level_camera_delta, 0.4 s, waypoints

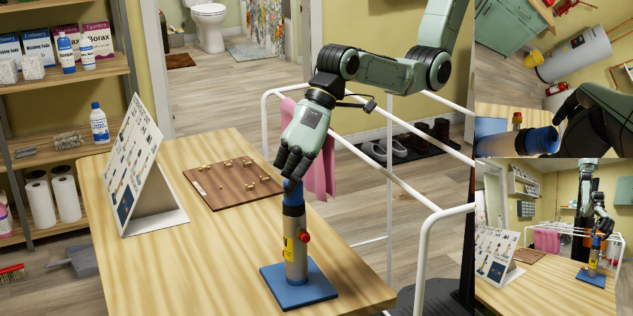R 73 563 1088, -35 93 14, -36 0 -93, 34, tips 19 19 148, 20 92 149, 8 52 84, -14 51 72. Camera 830, -3 42 91, 100 8 0

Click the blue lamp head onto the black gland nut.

R503487499500500500499t500501500i500501500m499500506r500498507
